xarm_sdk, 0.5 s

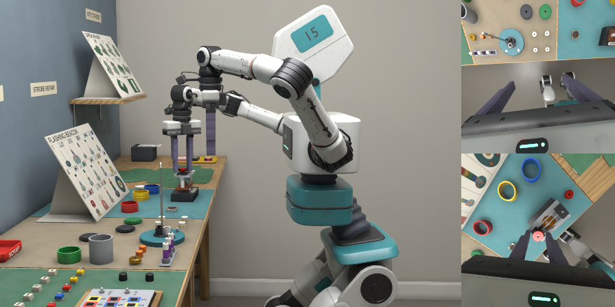R 493 -150 121, 0 0 -100, -89 -46 0, 41. L 397 193 242, 0 0 -100, 0 -100 0, 128. Base. Camera 414 1798 476, -5 -99 -15, -100 5 0
right.set_servo_cartesian([493.0, -149.6, 121.5, -179.9, 0.0, -62.8])
right.set_gripper_position(274)
left.set_servo_cartesian([396.6, 192.7, 242.2, 180.0, 0.0, 0.1])
left.set_gripper_position(850)
base.move(0.0, 0.0, 0.0)

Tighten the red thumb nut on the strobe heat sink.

right.set_servo_cartesian([493.1, -149.7, 121.5, -179.9, -0.1, 3.9])
left.set_servo_cartesian([396.6, 192.7, 242.3, 180.0, 0.0, 0.1])
